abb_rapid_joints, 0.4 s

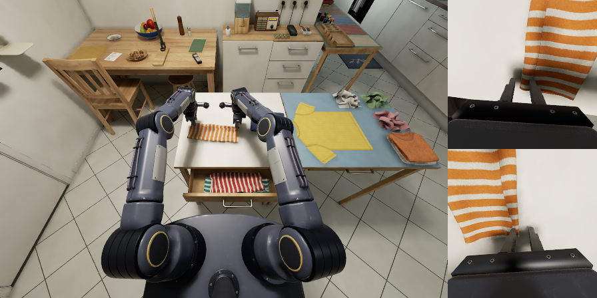R joints -8 86 7 26 -31 67 -66, 707 -78 849, 11 -1 -99, 99 -9 11, 26. L joints 0 81 3 29 -25 62 -87, 729 174 851, 17 -1 -99, -98 9 -17, 30. Torso joints 570. Base. Head 0 56. Camera 46 0 1571, 55 0 -83, 0 -100 0
T_ROB_R: MoveAbsJ [-7.9,85.5,6.8,26.3,-30.6,67.3,-66.1], vmax, fine, tool0;
T_ROB_R: g_MoveTo 26.2;
T_ROB_L: MoveAbsJ [0.1,81.1,3.0,28.8,-25.1,62.0,-86.6], vmax, fine, tool0;
T_ROB_L: g_MoveTo 29.9;
Set_torso [569.9];
Set_base [0.0,0.0,0.0];
Set_head [-0.1,56.1];

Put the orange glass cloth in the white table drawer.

T_ROB_R: MoveAbsJ [-8.3,83.4,6.5,27.9,-30.9,66.2,-65.6], vmax, fine, tool0;
T_ROB_R: g_MoveTo 35.9;
T_ROB_L: MoveAbsJ [-0.1,78.8,3.2,30.8,-25.0,60.9,-86.3], vmax, fine, tool0;
T_ROB_L: g_MoveTo 35.9;
Set_base [0.0,-0.1,0.0];
